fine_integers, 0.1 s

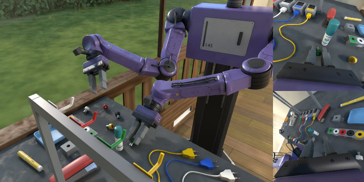R 589 -351 163, 60 56 -57, 32 -82 -47, 36. L 632 -171 22, 81 -13 -57, -16 -99 0, 22. Camera 1092 118 548, -74 -44 -51, -51 86 -1
58887,-35078,16311,-23564,-1721,-9688,3632,63206,-17091,2199,27163,-2186,14138,2179

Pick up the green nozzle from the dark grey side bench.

58891,-35088,16305,-23565,-1720,-9687,3632,63138,-17062,2175,27162,-2187,14135,1557
